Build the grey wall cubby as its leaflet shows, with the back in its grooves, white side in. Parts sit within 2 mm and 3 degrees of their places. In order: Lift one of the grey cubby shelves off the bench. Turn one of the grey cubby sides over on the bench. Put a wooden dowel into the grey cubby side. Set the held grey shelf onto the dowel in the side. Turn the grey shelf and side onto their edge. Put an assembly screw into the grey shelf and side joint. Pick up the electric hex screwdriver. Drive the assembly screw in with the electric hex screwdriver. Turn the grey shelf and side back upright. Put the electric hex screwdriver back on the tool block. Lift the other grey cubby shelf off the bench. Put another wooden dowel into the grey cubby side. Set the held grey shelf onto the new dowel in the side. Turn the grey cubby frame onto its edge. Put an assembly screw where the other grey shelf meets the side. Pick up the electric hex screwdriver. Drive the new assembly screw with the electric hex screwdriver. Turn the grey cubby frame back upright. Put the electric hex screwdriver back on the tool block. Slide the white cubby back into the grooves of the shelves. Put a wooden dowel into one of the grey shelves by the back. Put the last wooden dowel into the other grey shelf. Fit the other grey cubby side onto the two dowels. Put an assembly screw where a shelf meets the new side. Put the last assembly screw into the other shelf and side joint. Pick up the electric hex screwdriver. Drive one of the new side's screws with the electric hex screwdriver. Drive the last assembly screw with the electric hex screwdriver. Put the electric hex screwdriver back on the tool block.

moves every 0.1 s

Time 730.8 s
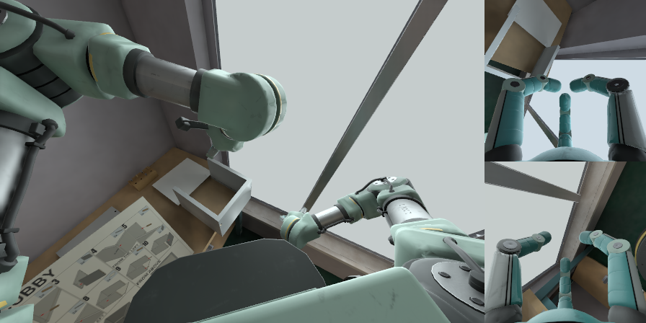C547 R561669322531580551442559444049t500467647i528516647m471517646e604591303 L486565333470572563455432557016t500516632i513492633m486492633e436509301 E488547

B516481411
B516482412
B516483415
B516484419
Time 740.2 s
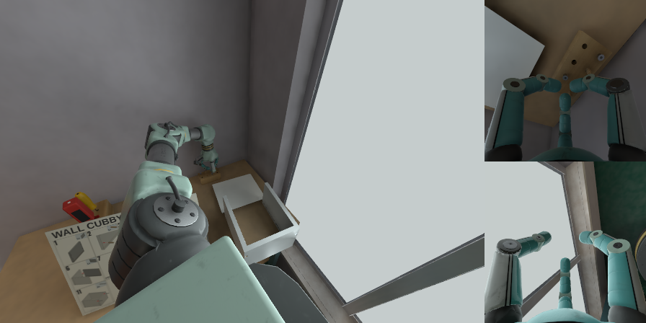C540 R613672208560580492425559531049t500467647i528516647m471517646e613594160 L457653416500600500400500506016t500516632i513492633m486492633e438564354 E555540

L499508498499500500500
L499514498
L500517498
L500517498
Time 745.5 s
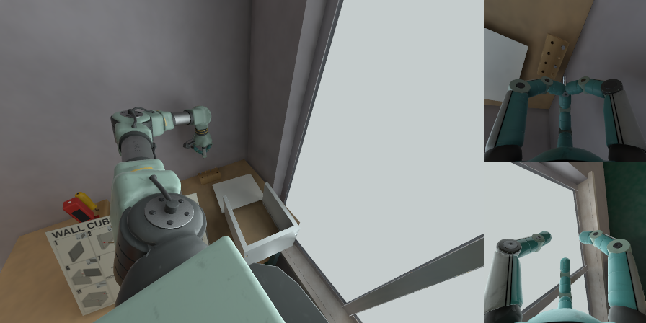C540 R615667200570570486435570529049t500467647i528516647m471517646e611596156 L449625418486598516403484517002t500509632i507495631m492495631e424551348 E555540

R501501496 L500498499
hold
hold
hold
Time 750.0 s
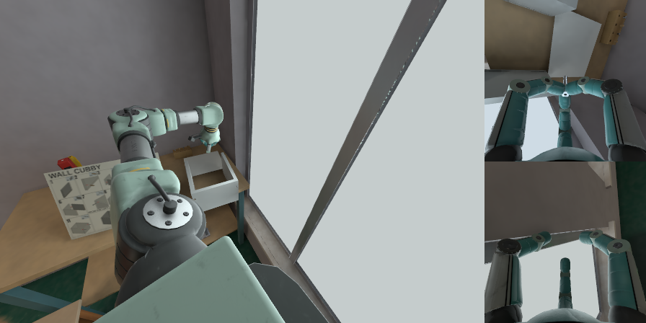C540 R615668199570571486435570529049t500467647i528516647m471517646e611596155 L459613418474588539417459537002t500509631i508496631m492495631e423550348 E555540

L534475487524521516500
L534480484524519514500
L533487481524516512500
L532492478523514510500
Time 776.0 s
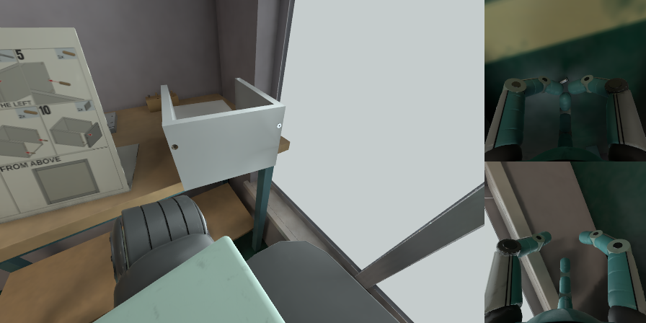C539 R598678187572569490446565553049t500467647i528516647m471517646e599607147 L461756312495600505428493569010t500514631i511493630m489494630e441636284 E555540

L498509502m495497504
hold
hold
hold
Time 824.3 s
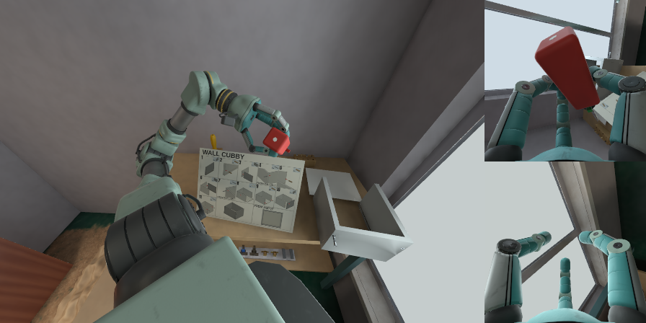C540 R611690192572568490467548581049t500467647i528516647m471517646e600607151 L526547331583536458446571454025t500545646i509494641m500494644e432577349 E555540

B488478559
Lm533532452 B487476565
B486474570
L500498497 B485473575
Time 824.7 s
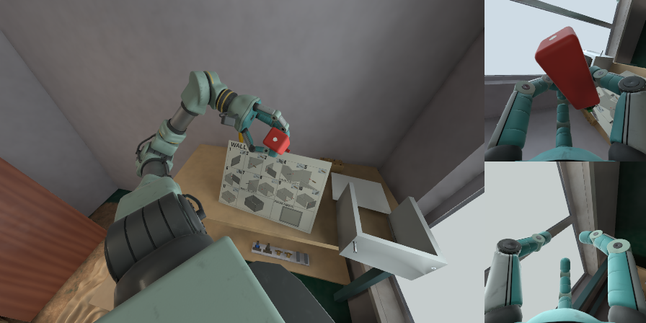C540 R611690192572568490467548581049t500467647i528516647m471517646e601607152 L526547331583535458446571454025t500545646i509494641m500495644e430577347 E555540

B484471579
B484469582
B483468585
B483467588
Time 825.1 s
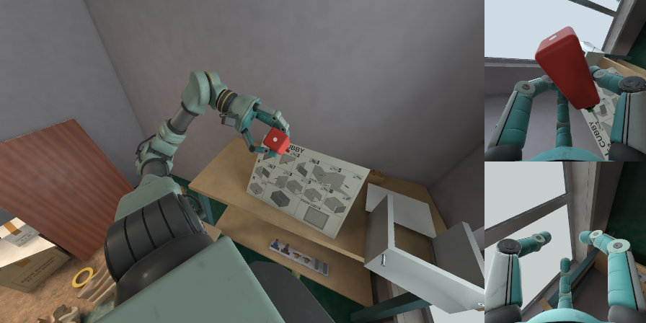C540 R611690192572568490467548581049t500467647i528516647m471517646e599607151 L526547331583535458446571454025t500545646i509494641m500495644e434577351 E555540

B482467591
Lm533532453 B482466592
B482466593
B482465594
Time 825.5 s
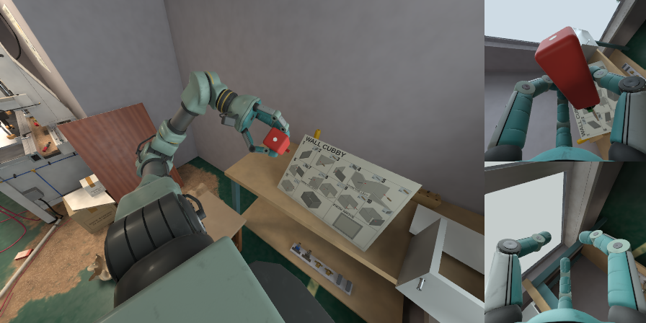C540 R612690192572568490467548581049t500467647i528516647m471517646e599607151 L526547332583535458446571454025t500545646i509494641m499495644e435578351 E555540

B482465594
B482465593
B482466591
Lt500449474m532532454 B482467590
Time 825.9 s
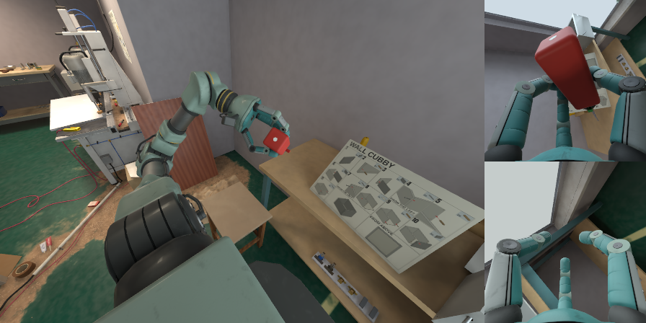C540 R612690192572568490467547581049t500467647i528516647m471517646e602607153 L526547332583535458446571454025t500546646i509494641m499495644e431578347 E555540

B483467588
B483468585
B484470581
B485472577
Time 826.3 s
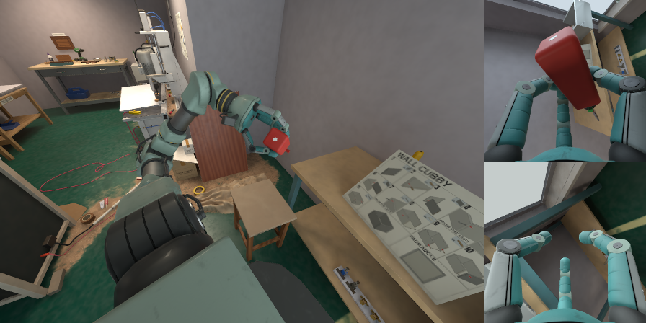C539 R612690192572568490467547581049t500467647i528516647m471517646e600608152 L526547332583535458446571454025t500546646i509494641m499495644e434578351 E555540

B486473573
B486474569
Lm532532455 B487477564
B488479558
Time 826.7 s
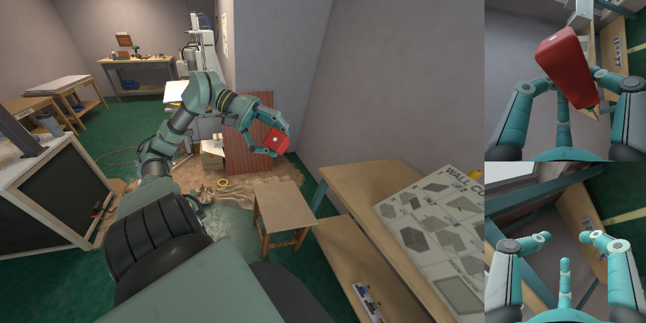C540 R611690192572568490467547581049t500467647i528516647m471517646e601608153 L526547332583535458446571454025t500546646i509494641m499495644e430578347 E555540

B489481552
B490483545
B492486539
B493489532
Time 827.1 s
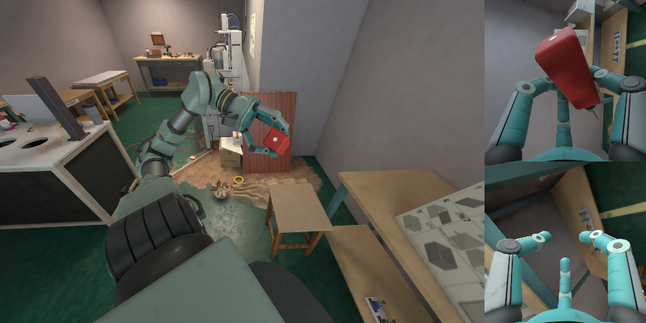C539 R611691192572568490467547582049t500467647i528516647m471517646e601608153 L526547332583536458446571454025t500546646i508494641m499495644e432578349 E555540

B495491526
Lt500449474m531532456 B496493518
B498496511
hold
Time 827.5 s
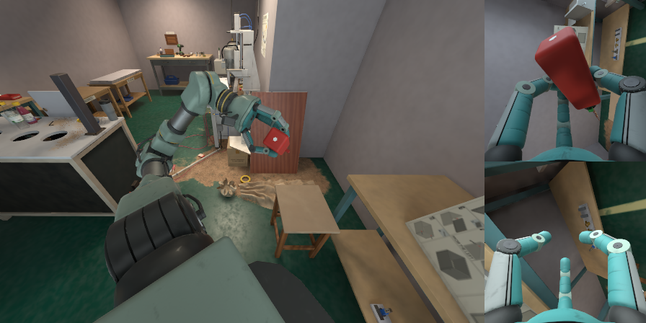C539 R611691192572568490467547582049t500467647i528516647m471517646e601608153 L526547332583536458446571454025t500546646i508495641m499495644e431578348 E555540

hold
hold
hold
hold
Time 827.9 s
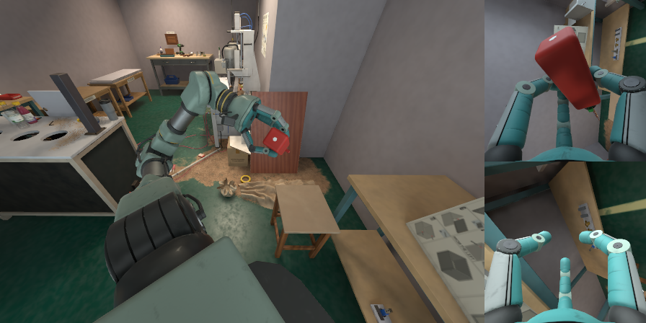C540 R611690192572568490467548581049t500467647i528516647m471517646e601608152 L526547332583536458446571454024t500546646i508495641m499495644e430578347 E555540

Lm531533457
R500502499e500503501 L499501498e500502501
R500510499e500510501 L499508498e500509501
R500520499e500519501 L499519499e500519500
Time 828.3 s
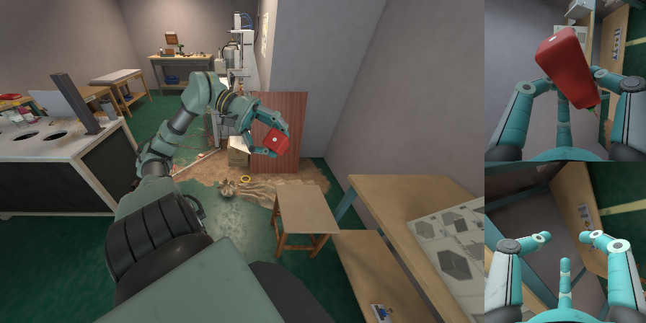C540 R611691192572568490467547581049t500467647i528516647m471517646e601607153 L526548332583536458446571454024t500546646i508495641m499495645e430577347 E555540

R499529499e499528502 L500528499e500529499
R499534499e499532503 L500533499e501533499
R499532499e500531502 L500531498e501532500
R500530499e500530501 L499529498e500530500
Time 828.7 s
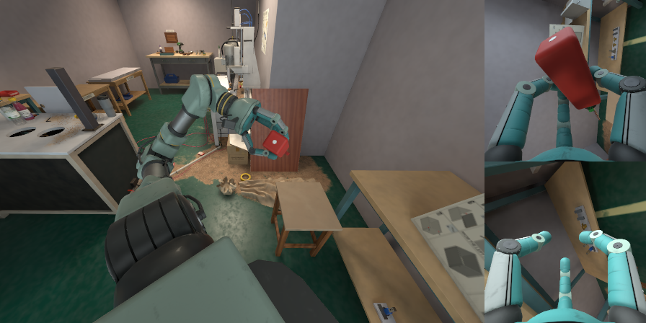C540 R611692192572568490467547581049t500467647i528516647m471517646e601607153 L526549332583535458446571454024t500546646i508495641m499495645e430578347 E555540

R500526499e501528500 L499524498e500525501
R500519499e502524498 L499518498e499519503
hold
hold
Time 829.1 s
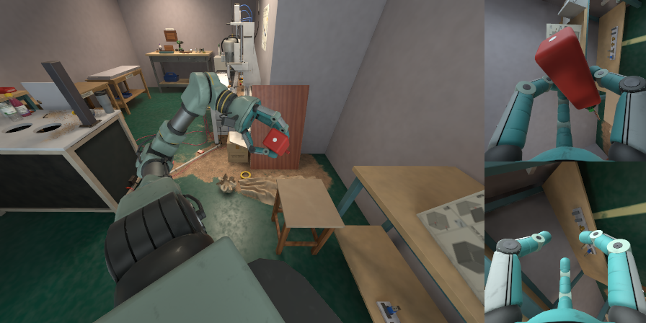C540 R611691192572568490467548581049t500467647i528516647m471517646e601607153 L526548332583535458446571454024t500546646i508495641m499495645e430578347 E555540

Lm531533458
hold
hold
E495500
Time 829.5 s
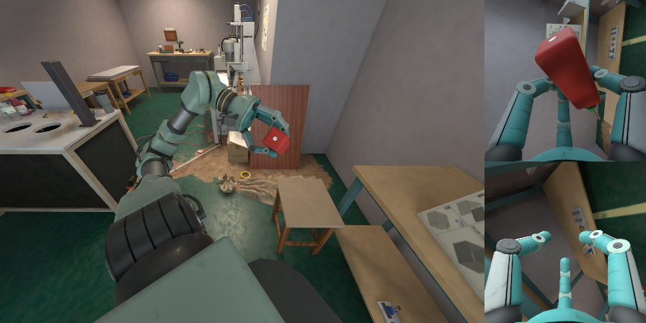C540 R611690192572568490467547581049t500467647i528516647m471517646e601607153 L526547332583535458446571454024t500546646i508495641m498495645e430577347 E555540

E478500
E451501
E418501
E387501
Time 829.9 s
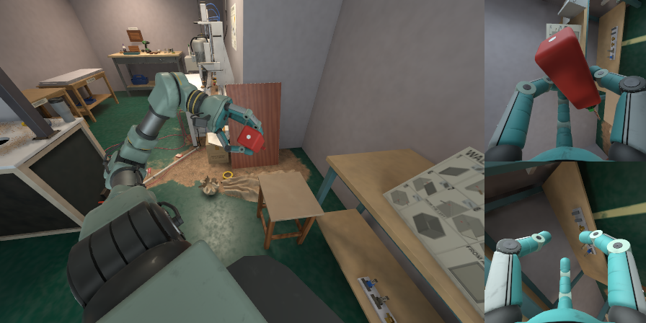C540 R615690208573568500455548576049t500467647i528516647m471517646e611607168 L511547334589535470454571446024t500546646i508495641m498495645e413577336 E546540

Li467520461m531533458 E360501
Li468520461m530533458 E341501
Lm529533459 E330501
Lm528533459 E329501
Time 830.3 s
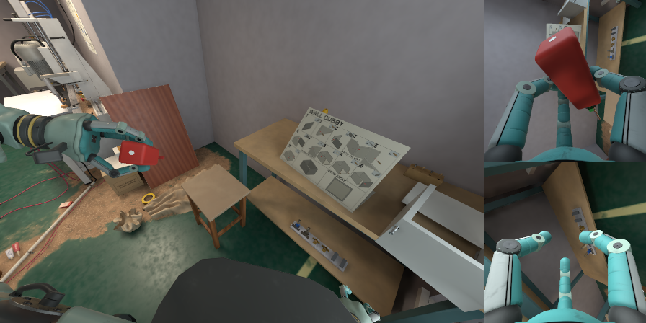C540 R599690284556568546417548530049t500467647i528516647m471517646e622607250 L439547316588535533498571429024t500546646i508495641m498495645e363577255 E507540

Li469520461 E337501
Li470520461m527533459 E354501
E379501
Li471519461m526532460 E411500
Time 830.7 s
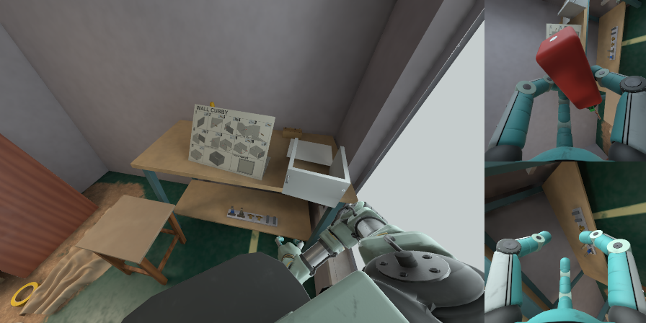C540 R550690329521568570414547479049t500467647i528516647m471517646e587607313 L399547266555535576538571440024t500548646i508496640m498497644e369577173 E473540

Lm525532461 E446500
Li472519462m524531462
hold
Li473518463m523531463
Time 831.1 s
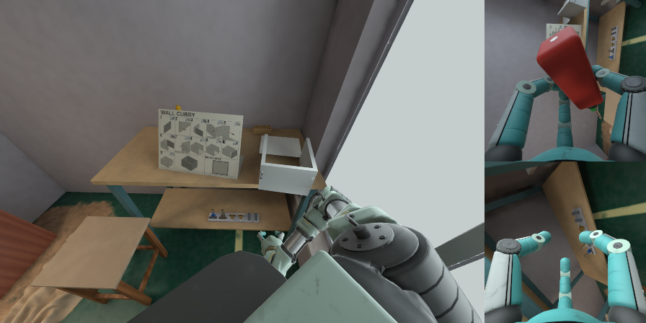C540 R535690334512568572418548468049t500467647i528516647m471517646e574607324 L394547252544535583545571446024t500548646i507497639m498497643e377577156 E466540

Li474518463
Lm523531464
Li475518464m523530465
R500498500 Li474518465m524530465
R497493500498501501500 Li473518465m525530466
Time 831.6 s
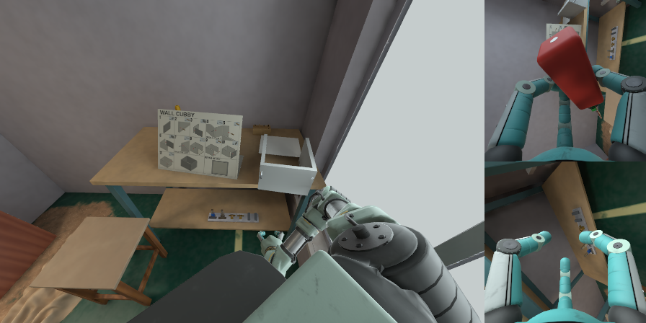C540 R535690335512568572418547468049t500467647i528516647m471517646e574607324 L394547252544535583545571446024t500549646i507497639m497497643e377577156 E466540

R494485499496503502500 Li471518465m526530466
R488472498493507503500 Lm527530465
R482460497490510505500 Li470518465m528530465
R478450496488512506500e502481513 Lt500447474
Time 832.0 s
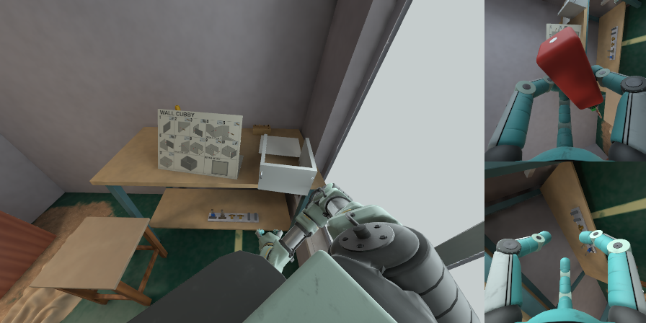C540 R532684334513573567415544470049t500467647i528516647m471517646e575605326 L394547252544535583545571446024t500548645i507496639m497497643e377577156 E466540

R476444496487513506500e499479516 Lt500447473i469519464m529530464
R477442496486513506500
R478441496486513505500 Lt500446473m530530463
R480441497487513505500 Li468519464
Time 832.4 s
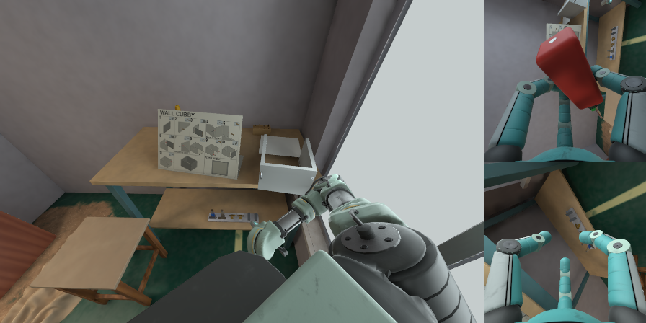C540 R525668332517582554409534476049t500467647i528516647m471517646e575598330 L394547252544536583545571446024t500548645i507496640m497497644e377577156 E466540

R481440498487513504500 Li469519464m529530463
R482438499488512504500 Li468519463m531530462
R483436499487512503500
R485434501488511503500
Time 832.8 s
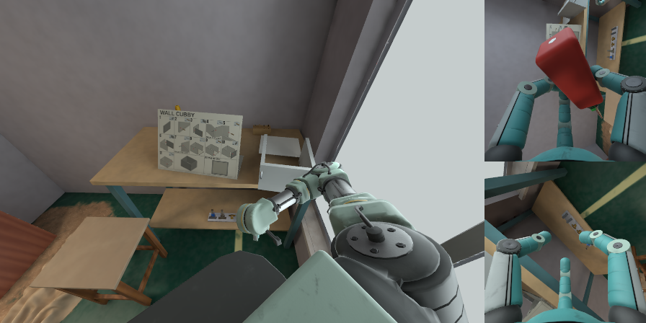C540 R519650332519589541405527484049t500467647i528516647m471517646e571589337 L394547252544536583545571446024t500548645i506496640m497497645e377577156 E466540

R487433502488511503500
R489431505489511502500
R491429507489510502500
R493427511490509502500
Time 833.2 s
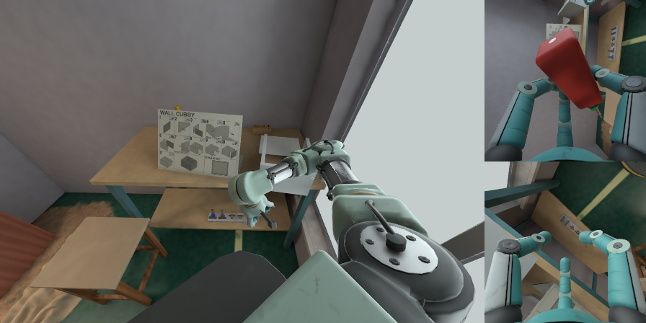C540 R516633332520594529403523491049t500467647i528516647m471517646e568571345 L394547252544536583545571446024t500548645i506496640m497497645e377578156 E466540

R495426517490508502500
R498427524491507502500e510448503
R500429532493505502500
R503434542494503503500e516460496
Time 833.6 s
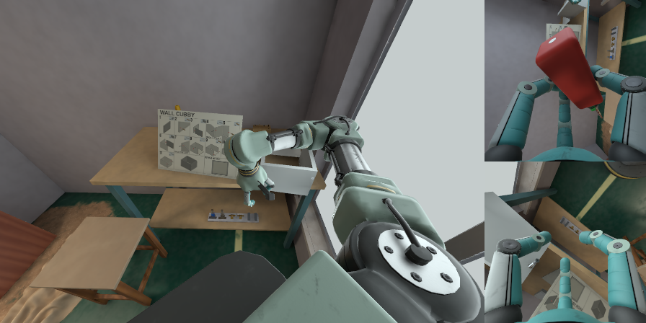C540 R514608339520597517402520498049t500467647i528516647m471517646e570554346 L394547252544535583545571446024t500548645i506496640m497497645e377577156 E466540

R505440551496501504500e518465494
R508451560497500505500e516476494
R509462567498499506500e515484494
R511473571499500507500e508498497
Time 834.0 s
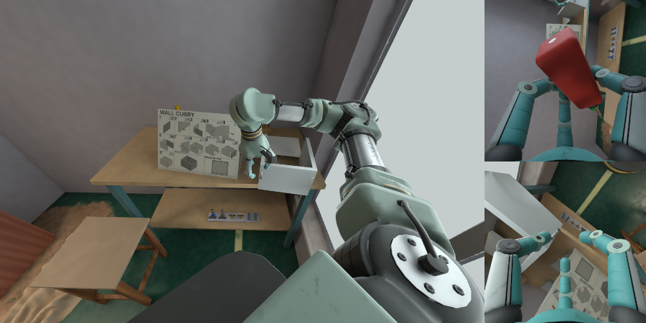C540 R515592355515598513401516498049t500467647i528516647m471517646e575545344 L394547252544535583546571446024t500548645i506496640m497497645e377577156 E466540

R512483574499500507500e503505499
R514493574499501507500e497514502
R515500574499503507500e492518504
R516506572498505506500
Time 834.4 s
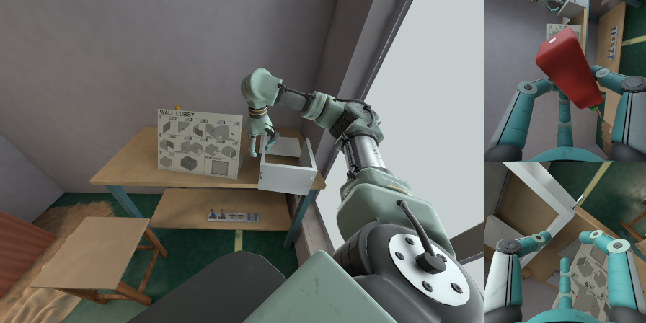C540 R518588377508599510400508498049t500467647i528516647m471517646e576547344 L394547252544536583545571446024t500548645i506496640m497497645e377577156 E466540

R517510569497506506500
R518513565496508505500
R519515561496509505500
R519516555496510504500
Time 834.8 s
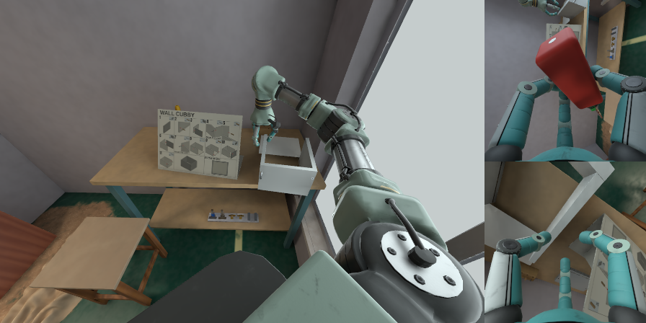C540 R523591398502600506400502505049t500467647i528516647m471517646e569552346 L394547251544536583545571446024t500548645i506496640m497497645e377578156 E466540

R518516549496511503500
R516513538496509502500
R512510526497507501500
R507506514
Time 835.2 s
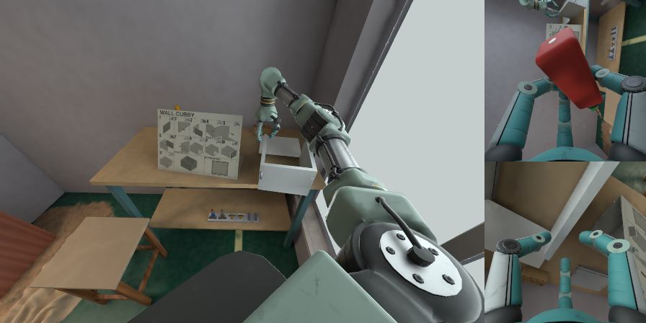C540 R527595410499600501401499514049t500467647i528516647m471517646e558552349 L394547251544536583545571446024t500548645i506496640m497497645e377578155 E466540

R504503505500503500500 L501498498
hold
hold
R501499499
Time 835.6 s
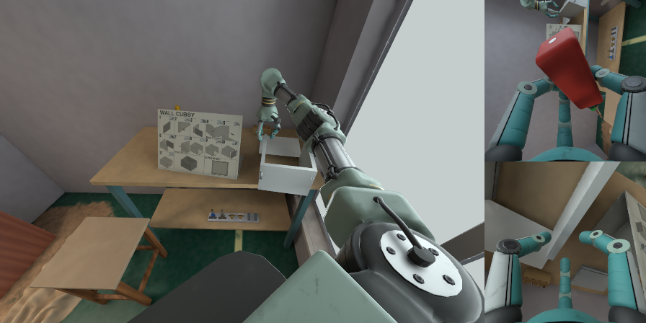C540 R528597413499600500402499517049t500467647i528516647m471517646e556552349 L394547251544536583545571446024t500548645i506496640m497497645e377578155 E466540

hold
hold
R500503498
R500509498t500504500i496498500m503498500
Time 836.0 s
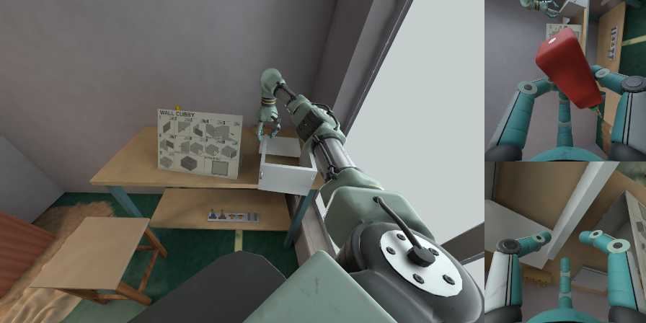C540 R528597413499600500402499517049t500467647i528516647m471517646e556552349 L394547251544536583545571446024t500548645i506496640m497497645e377578155 E466540

R500520498t500505500m504498500 Li468519462m532529462
R500529498
R500538498t500504499i495497499m504498499
R501542498t500511496i486492494m514492495
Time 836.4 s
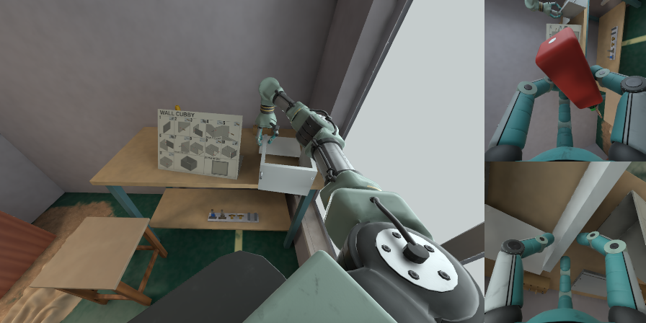C540 R528604413499600500402499517040t500472646i524514646m475515646e556556349 L394547251544536583545571446024t500548645i507496640m497497645e377578156 E466540

R501544498500499500500t500499500i500499500m501499500
R501544498t500497501i503502501
R500540499
R500535499
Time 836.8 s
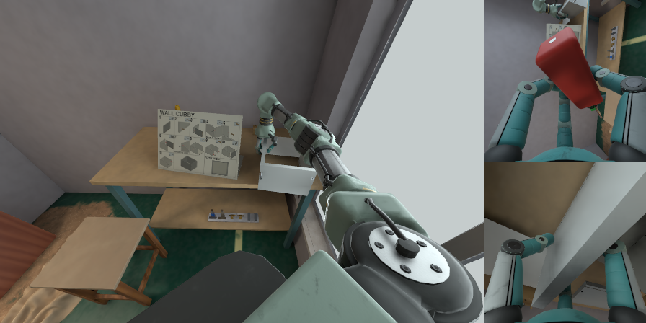C540 R528618413500600500401500517037t500473646i523513646m477513646e556563348 L394547251544536583545571446024t500548645i507496640m497497645e377578155 E466540

R501526499
R501518499
hold
hold
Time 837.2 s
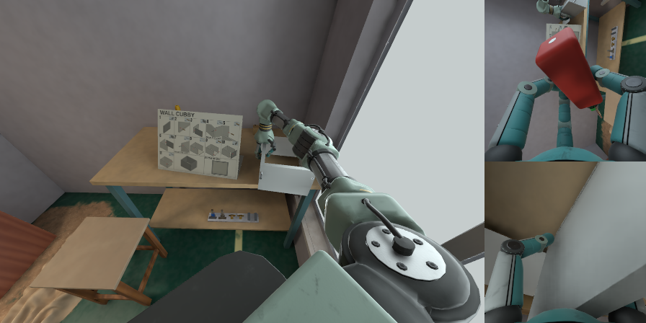C540 R528625413500600500401500517039t500472646i524514646m476513646e556567348 L394547251544536583545571446024t500548645i507496640m497497645e377578155 E466540

R501500498
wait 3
Rt500504500i497498500m503499500
Rt500505500i496498500m503498500
hold
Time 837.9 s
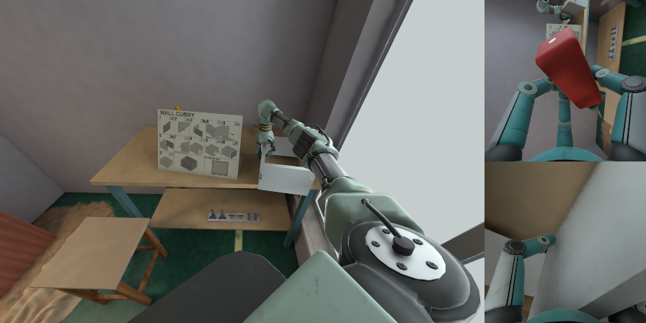C540 R528625413499600500401500517034t500475646i522513646m478513646e556567348 L394547251544536583545571446024t500548645i507496640m497497645e377578156 E466540

Rt500505500i496498500m503498500
Rt500505500i496498500m503498500
Ri496497500m503498500
Rt500499500i496497500m503498500
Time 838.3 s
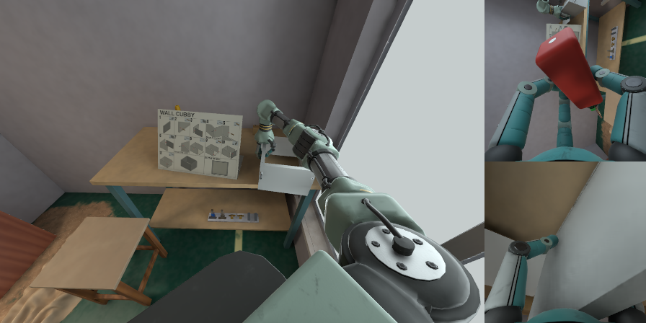C540 R528625413500600500401500517025t500479647i517510646m482510646e556567348 L394547251544536583545571446024t500548645i507496640m497497645e377578156 E466540

Ri496497500m503498500
Ri496498500m503498500
Ri496497500m504498501
Ri496497500
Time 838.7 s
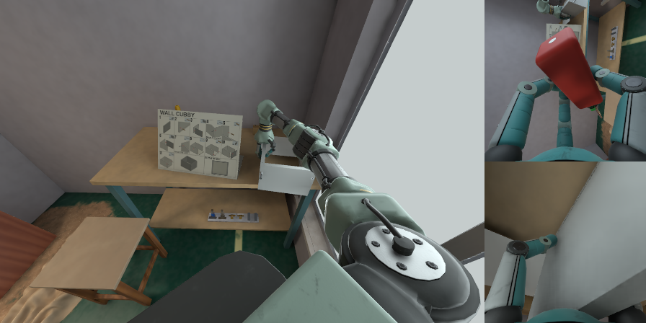C540 R528625413499600500401499517021t500478647i514508647m485509647e556567348 L394547251544536583545571446024t500548645i507496640m497497645e377578156 E466540

Ri495497500m504498500
Ri495497500m505497500
Ri494496499m505497499
Ri494495499m500499500
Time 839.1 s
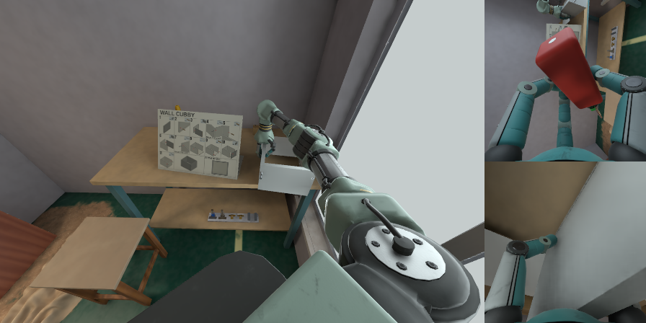C540 R528625413499600500401499517016t500477647i510507648m489507647e556567348 L394547251544536583545571446024t500548645i507496640m497497645e377578156 E466540

Ri494495499m499500499
Rt500508497i489492493m511493494
Rt500526486i470481473m532481475
Rt500539473i459474448m543475453
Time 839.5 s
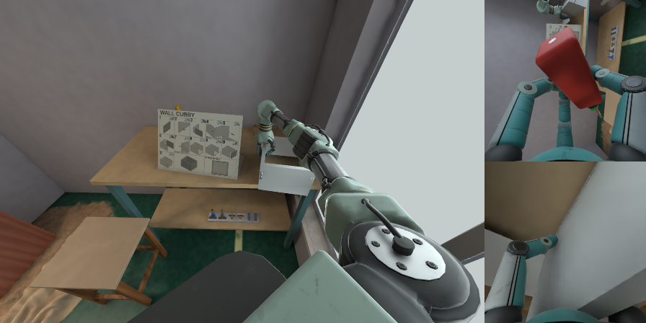C540 R528626413499600500401499517008t500479646i504505646m494505645e556567348 L394547251544536583545571446024t500548645i507496640m497497645e377578155 E466540

Rt500542467i459473442m541474447
Ri459474442m540475446
Rt500540468
Rt500540469
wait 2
R500498497
R500498495
R500499493
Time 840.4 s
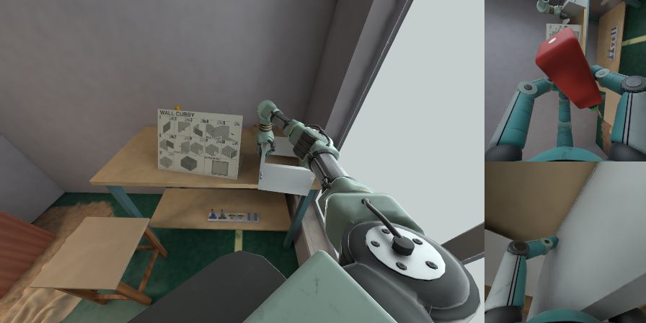C540 R528626412499600500401499517006t500481645i504506645m495506644e556567347 L394547251544536583545571446024t500548645i507496640m497497645e377578155 E466540

R500499491
R500501491 Lt500446472m532528462
R500504492
R500507495
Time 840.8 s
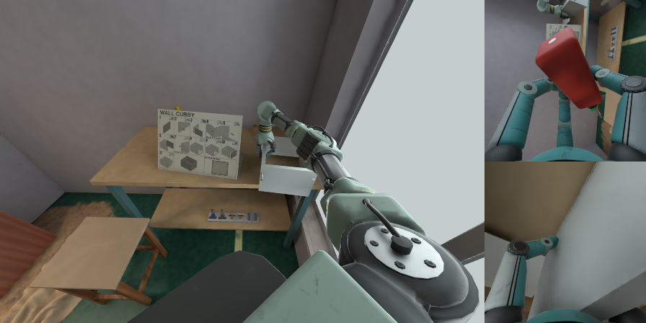C540 R528626411499600500401499516006t500481645i504506645m495506644e559568347 L394547251544536583545571446024t500548645i507496640m497497645e377578155 E466540

R500510496m540474447
R501512497
R501513497
hold
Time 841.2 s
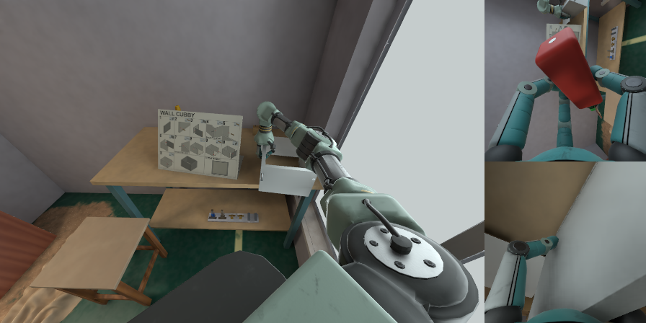C540 R528626411499600500401499516006t500481645i504506645m495506644e559568348 L394547252544535583545571446024t500548645i507496641m497497645e377578156 E466540

hold
hold
L501497506500497498500
L500495513501494496500
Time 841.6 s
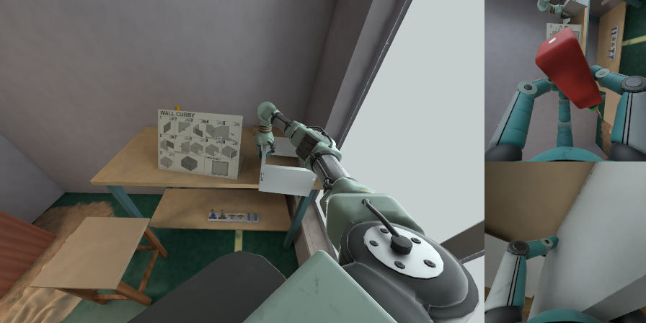C540 R528626411499600500401499516006t500481645i504506645m495506644e558568348 L394547252543535583547570446024t500548645i507496641m497497645e377578156 E466540

L498494526502489492500
L497493537503484489500
L498495548504482487500
L500497555505481487500e489485512
